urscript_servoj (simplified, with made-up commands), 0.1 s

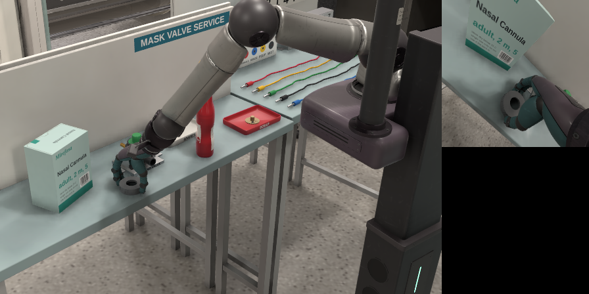R joints -78 74 -28 83 -62 3 115, 414 479 911, 0 0 -100, 93 37 0, 57, tips 15 11 125, 24 82 126, 6 83 125, -10 41 58, -21 40 53. Torso joints 889. Base. Camera -786 1077 1784, 70 -51 -50, -58 -81 3
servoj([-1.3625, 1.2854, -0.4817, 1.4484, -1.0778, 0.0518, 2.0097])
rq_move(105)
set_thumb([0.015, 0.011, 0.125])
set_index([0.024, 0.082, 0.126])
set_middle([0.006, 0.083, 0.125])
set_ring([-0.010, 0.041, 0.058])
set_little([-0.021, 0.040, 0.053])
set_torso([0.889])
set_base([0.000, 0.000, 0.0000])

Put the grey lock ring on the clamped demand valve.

servoj([-1.3608, 1.2781, -0.4791, 1.4535, -1.0791, 0.0532, 2.0061])
rq_move(143)
set_thumb([0.016, 0.033, 0.121])
set_index([0.023, 0.071, 0.125])
set_middle([0.006, 0.071, 0.123])
set_ring([-0.010, 0.041, 0.057])
set_little([-0.021, 0.041, 0.052])
